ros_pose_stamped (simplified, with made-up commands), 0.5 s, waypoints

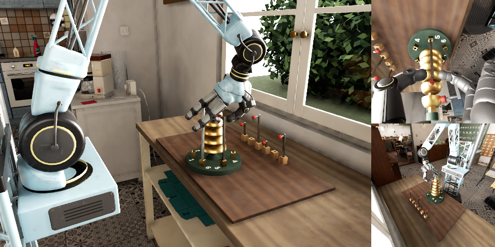R 599 59 203, -4 38 -93, -99 8 7, 25, tips 0 -25 157, 30 120 161, 0 22 160, -30 120 161. Base. Camera 41 -703 529, 45 83 -33, 88 -48 -2
pose: {position: {x: 0.5992, y: 0.0586, z: 0.2029}, orientation: {x: -0.662, y: 0.725, z: 0.154, w: 0.116}}
gripper: {position: 0.0246}
thumb: {thumb_x: 0.0000, thumb_y: -0.0254, thumb_z: 0.1572}
index: {index_x: 0.0303, index_y: 0.1201, index_z: 0.1611}
middle: {middle_x: 0.0000, middle_y: 0.0225, middle_z: 0.1596}
ring: {ring_x: -0.0303, ring_y: 0.1203, ring_z: 0.1606}
base: {forward: 0.0000, left: 0.0000, turn_left: 0.000}

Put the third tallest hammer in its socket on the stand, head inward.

pose: {position: {x: 0.6025, y: 0.0570, z: 0.2323}, orientation: {x: -0.704, y: 0.685, z: 0.155, w: 0.104}}
thumb: {thumb_x: 0.0000, thumb_y: -0.0251, thumb_z: 0.1575}
index: {index_x: 0.0303, index_y: 0.1255, index_z: 0.1563}
middle: {middle_x: 0.0000, middle_y: 0.0234, middle_z: 0.1596}
ring: {ring_x: -0.0303, ring_y: 0.1260, ring_z: 0.1566}
base: {forward: -0.0001, left: 0.0000, turn_left: 0.000}
